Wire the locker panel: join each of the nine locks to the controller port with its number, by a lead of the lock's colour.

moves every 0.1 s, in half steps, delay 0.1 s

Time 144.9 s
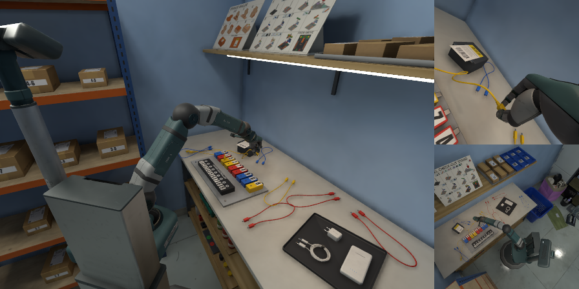C527 R549643521511599509572486568002t515534624i516558625m506545563e467558439

R428432486524518511500t502514495i502486495
R422444488526518512500t502515495m500500499
R419468487527516513500
R417492488528516515500t502514495
R417512488527514516500t502512496i502488495
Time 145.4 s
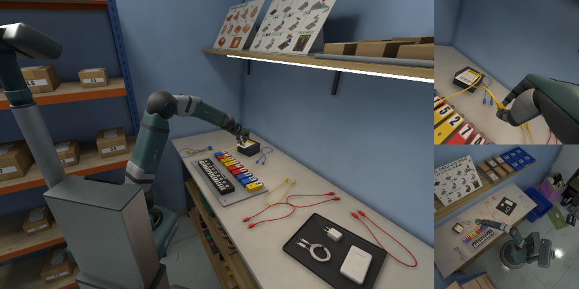C527 R529626518504595532584480551001t515535624i516558625m506545563e450545426

R415524489527512516500t502507498i501492497
R414530491528512518500t502505499i501494498
R415532489528512518500m500500501
R421538491526510519500t501506498
R429550493525508517500
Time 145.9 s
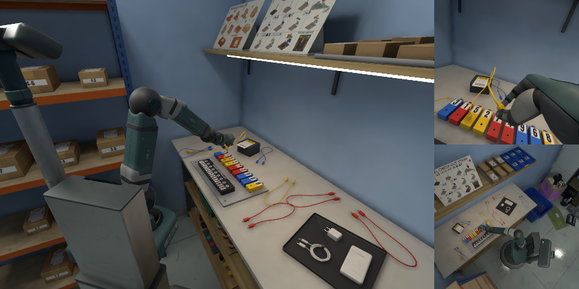C527 R506632515495583556592482535003t516534624i516558625m506545563e440541419

R445560495518506514500
R463566497514504510500
R477568498509502506500
R486566500506502506500
R491560501
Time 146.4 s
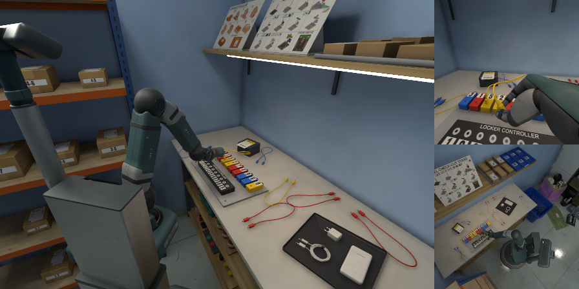C527 R493646514490572569595487527002t516534624i516558625m506545563e443544426

R496556500504500502500
R497544499
R499530498501500502500
R499514498
hold
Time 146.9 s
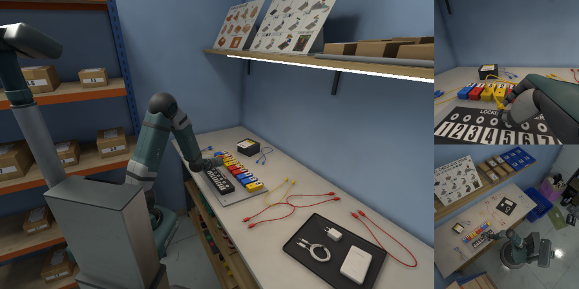C527 R491660514489569571596489526002t516534624i516558625m506545563e450550437

hold
R503504501500500500500
R504508500
R504510500500502500500
R504510500t499507498i501493498
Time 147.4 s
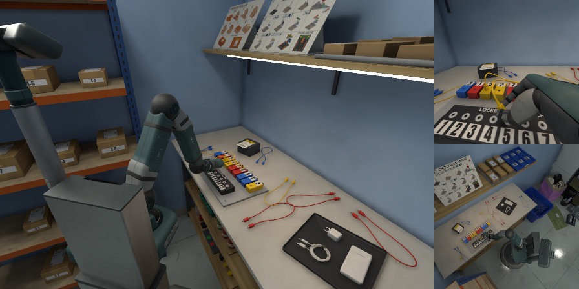C527 R492662514489569571596489526002t516534624i516558625m506545563e451550438

R503508498
R501508497
R501508497
R501508497
R501506497
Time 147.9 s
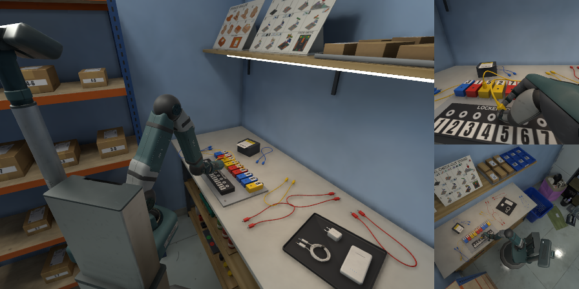C527 R492665514489569571596489525002t515534624i516558625m506545563e452552440

R500508496t501507498i501492497
R500506493t501509498i502490497
R500504493500500500500t500511497i502489496m500500499
R500502493502500499500t499513496i502488496
R500502493t499514496i502486495
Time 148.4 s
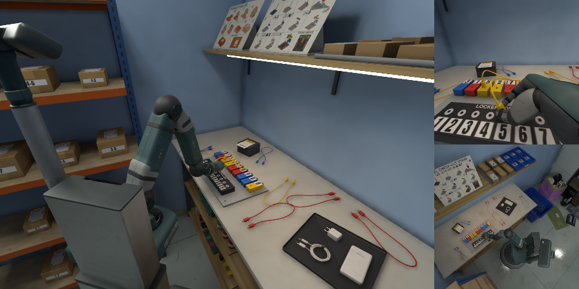C527 R492665513490569572596489524002t517535624i516558625m506545563e453552440

R502502492499500498500t499515495i502484494
R502502492499500498500
R499502491i503484494
R500504493499500498500
R502504492
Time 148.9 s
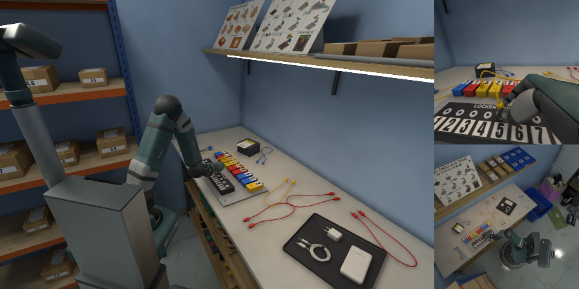C527 R492665511491569572596487524001t518535624i516558625m506545562e453552439

R504504491500502500500
R502504492
R498502494
R496502498
R497502502500498500500t498512496i502487495
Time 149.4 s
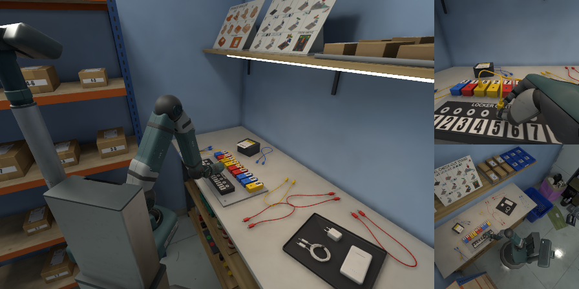C527 R492666509492569572596487523001t517535624i517558625m506545562e453552439

R500502507t498507497i501491497
R503502508t498505498i500493498
Rt499508497i500492497
R501502502t499510497i501490496
Rt500512497i502488496
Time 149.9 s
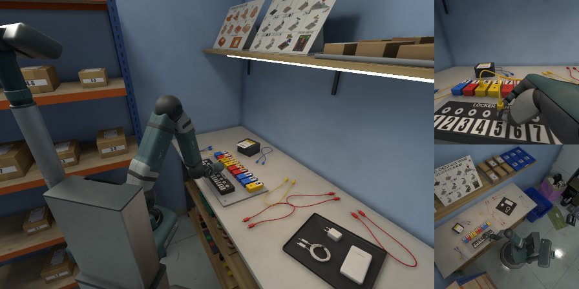C527 R492666510492569572596487524002t516534624i516558625m506545562e454552440

Rt500513496i502487495
Rt501518494i503483493m500500501
Rt501525489i504475488
R503502501t502526489i505474488
hold
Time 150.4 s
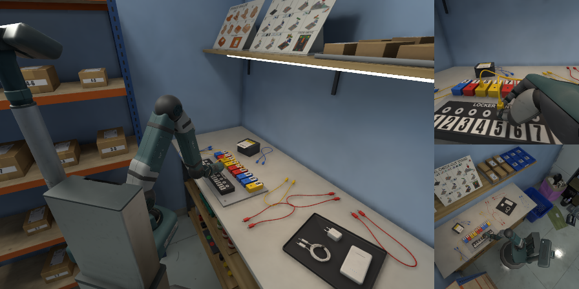C527 R492666510491569572596487524001t516535624i517557625m506545563e453552440

Ri504474487
R501504502
R500508500
R500510500
R500510500
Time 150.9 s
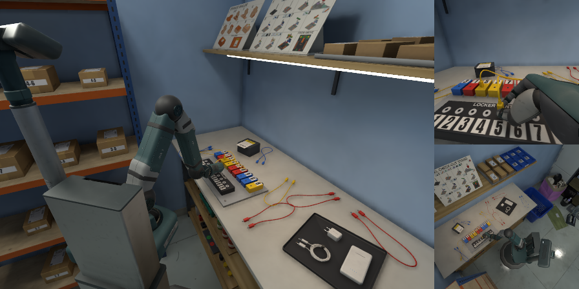C527 R492666510491569572596487524000t516535624i517557625m507545563e454553440

R501512502
R501514502
R501514502
R500512500
R500514500
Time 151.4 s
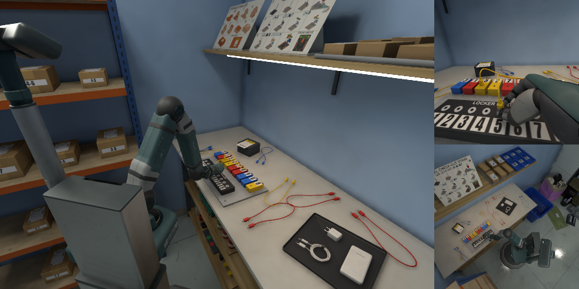C527 R492668510492568573596487524000t517536624i517557625m507545563e455554441

R499516503
hold
hold
R501508502t501519493i503479491
R501504502t500506498i501493498
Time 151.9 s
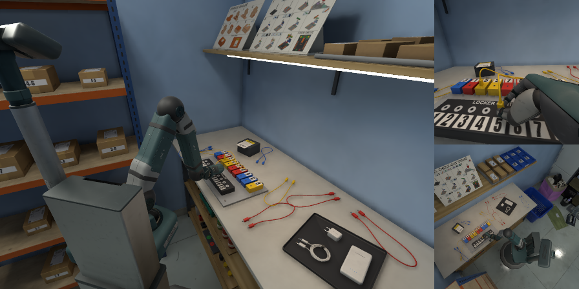C527 R492668510492568573596486524000t517536623i517558625m507545563e455554442

R500502500t500499500i501501500
R500502500t500497500i501503500
R501500502t500495500i500504500
Rt499493501i499506500m500500502
R501490494m500499507
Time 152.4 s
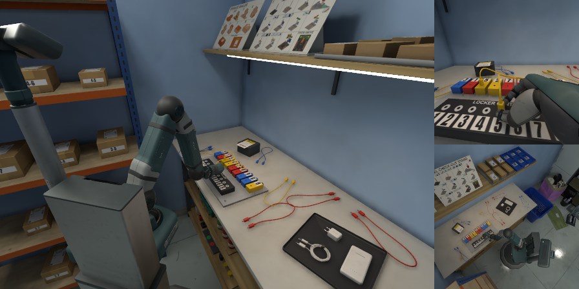C527 R492668510491569572596487524005t517533623i517561625m507545563e454554441

R503480489500502500500t499497501m500500505
R503464482i499501500m500500503
R502450477500504500500t499500500m500500502
R502434473500504500500m500500502
R503422475500504500500
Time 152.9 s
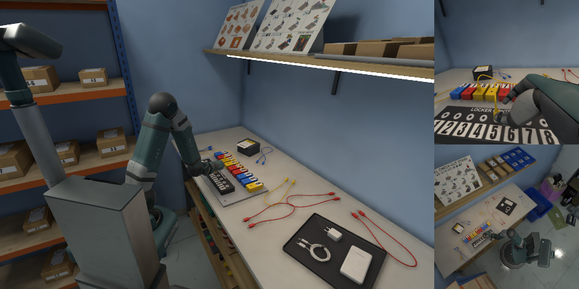C527 R493658506493569572597487522012t515528624i515566626m507544569e450548434

R502424480m500500502
R502432485500502500500m500500502
R503452489m500500502
R501470494m500500502
R502486499500500500500
